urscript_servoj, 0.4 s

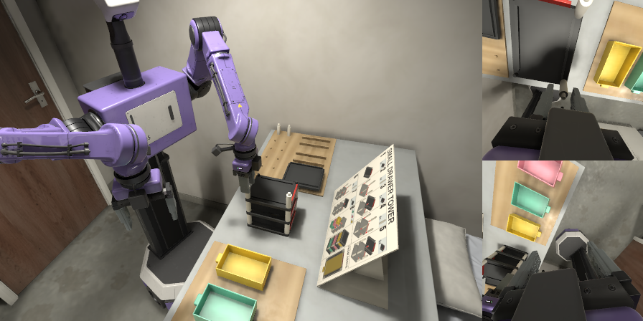R joints 145 52 47 104 87 106 -139, 474 -268 327, 0 0 -100, -58 -82 0, 94. L joints 147 -11 23 96 10 -57 63, 491 53 201, 1 0 -100, 34 -94 0, 36. Torso joints 768. Base. Camera 941 -434 821, -55 57 -62, 75 65 -7
servoj([2.5370, 0.9020, 0.8248, 1.8172, 1.5267, 1.8551, -2.4299]) # right
rq_move(0) # right
servoj([2.5655, -0.1955, 0.3975, 1.6777, 0.1808, -1.0026, 1.1069]) # left
rq_move(158) # left
set_torso([0.768])
set_base([0.000, 0.000, 0.0000])

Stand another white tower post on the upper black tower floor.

servoj([2.5352, 0.9005, 0.8250, 1.8149, 1.5272, 1.8544, -2.4306]) # right
servoj([2.7310, -0.0848, 0.2578, 1.9178, 0.1663, -0.9281, 1.1168]) # left
